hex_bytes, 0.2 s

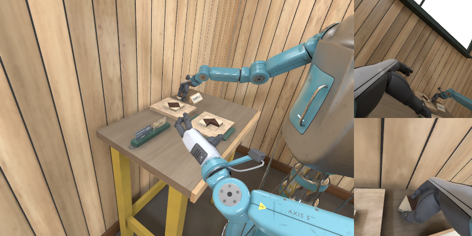R 61 459 1089, -31 94 -11, -35 0 94, 24, tips 15 19 124, 15 72 125, 7 44 71. L 94 277 448, 26 12 96, 90 32 -29, 96, tips 15 12 123, 21 -106 124, 4 -106 125. Base. Camera 476, 4 49 87, 100 -8 0

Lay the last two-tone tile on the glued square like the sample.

8397ED74A82C80B7D3E5B7F98077FE8037F17F98008007F0800800800800800800000800800800800800800800800800800800800
